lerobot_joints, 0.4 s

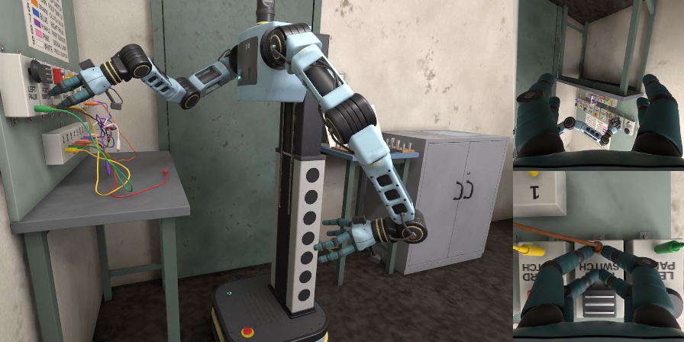R joints 57 -10 -56 69 -11 -77 -29, 657 71 1090, 88 -5 -47, 6 100 1, 7, tips 19 -13 130, 19 10 129, -19 6 127, -19 -5 127. L joints -13 50 -118 43 67 98 -97, 2 365 724, 64 -67 -39, 68 72 -12, 112, tips 19 66 131, 19 -66 131, -19 -66 131, -19 66 131. Torso joints 761. Base. Camera 467 991 1101, -36 -90 -24, -93 37 2
{"right_j1.pos": 56.7, "right_j2.pos": -9.9, "right_j3.pos": -55.7, "right_j4.pos": 69.2, "right_j5.pos": -11.5, "right_j6.pos": -77.1, "right_j7.pos": -29.2, "right_grip.pos": 6, "right_thumb_x.pos": 18.7, "right_thumb_y.pos": -12.8, "right_thumb_z.pos": 129.6, "right_index_x.pos": 18.6, "right_index_y.pos": 10.2, "right_index_z.pos": 128.7, "right_middle_x.pos": -18.6, "right_middle_y.pos": 5.6, "right_middle_z.pos": 127.1, "right_ring_x.pos": -18.6, "right_ring_y.pos": -4.9, "right_ring_z.pos": 127.3, "left_j1.pos": -13.5, "left_j2.pos": 50.2, "left_j3.pos": -117.9, "left_j4.pos": 42.8, "left_j5.pos": 66.6, "left_j6.pos": 97.5, "left_j7.pos": -97.3, "left_grip.pos": 100, "left_thumb_x.pos": 18.6, "left_thumb_y.pos": 66.0, "left_thumb_z.pos": 131.1, "left_index_x.pos": 18.6, "left_index_y.pos": -66.1, "left_index_z.pos": 131.0, "left_middle_x.pos": -18.6, "left_middle_y.pos": -66.1, "left_middle_z.pos": 131.0, "left_ring_x.pos": -18.6, "left_ring_y.pos": 66.1, "left_ring_z.pos": 131.1, "t1.pos": 760.8, "forward.pos": 0.0, "left.pos": 0.0, "turn_left.pos": 0.0}

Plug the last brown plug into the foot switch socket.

{"right_j1.pos": 55.4, "right_j2.pos": -8.6, "right_j3.pos": -57.4, "right_j4.pos": 71.2, "right_j5.pos": -13.6, "right_j6.pos": -76.1, "right_j7.pos": -28.0, "right_grip.pos": 11, "right_thumb_x.pos": 18.7, "right_thumb_y.pos": -15.8, "right_thumb_z.pos": 129.6, "right_index_x.pos": 18.6, "right_index_y.pos": 13.2, "right_index_z.pos": 128.7, "right_middle_x.pos": -18.6, "right_middle_y.pos": 8.6, "right_middle_z.pos": 127.1, "right_ring_x.pos": -18.6, "right_ring_y.pos": -7.9, "right_ring_z.pos": 127.4, "left_j1.pos": -13.5, "left_j2.pos": 50.2, "left_j3.pos": -117.9, "left_j4.pos": 42.8, "left_j5.pos": 66.6, "left_j6.pos": 97.5, "left_j7.pos": -97.3, "left_grip.pos": 100, "left_thumb_x.pos": 18.6, "left_thumb_y.pos": 66.1, "left_thumb_z.pos": 131.0, "left_index_x.pos": 18.6, "left_index_y.pos": -66.1, "left_index_z.pos": 131.0, "left_middle_x.pos": -18.6, "left_middle_y.pos": -66.1, "left_middle_z.pos": 131.0, "left_ring_x.pos": -18.6, "left_ring_y.pos": 66.1, "left_ring_z.pos": 131.0, "t1.pos": 760.7, "forward.pos": 0.1, "left.pos": 0.0, "turn_left.pos": 0.0}
